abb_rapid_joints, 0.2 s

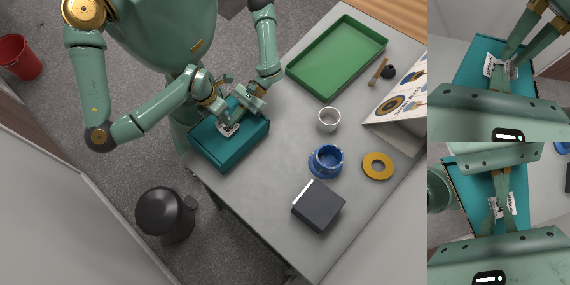R joints 55 42 -79 126 76 -102 23, 369 -125 137, 27 12 -96, 96 -4 27, 20. L joints 29 11 -50 84 96 -63 -47, 389 -108 105, -4 -89 -45, -100 5 -1, 0. Torso joints 450. Base. Camera 757 -411 1053, -35 20 -91, 72 68 -13
T_ROB_R: MoveAbsJ [54.9,42.2,-78.7,126.1,76.1,-101.6,23.1], vmax, fine, tool0;
T_ROB_R: g_MoveTo 20.0;
T_ROB_L: MoveAbsJ [28.9,10.9,-50.1,83.7,96.4,-62.7,-46.8], vmax, fine, tool0;
T_ROB_L: g_MoveTo 0.0;
Set_torso [450.3];
Set_base [0.0,0.0,0.0];

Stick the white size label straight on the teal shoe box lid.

T_ROB_R: MoveAbsJ [55.3,42.5,-78.3,126.6,77.2,-101.6,23.1], vmax, fine, tool0;
T_ROB_L: MoveAbsJ [28.9,10.7,-50.8,82.6,94.6,-62.7,-46.5], vmax, fine, tool0;
Set_base [0.1,0.0,0.0];
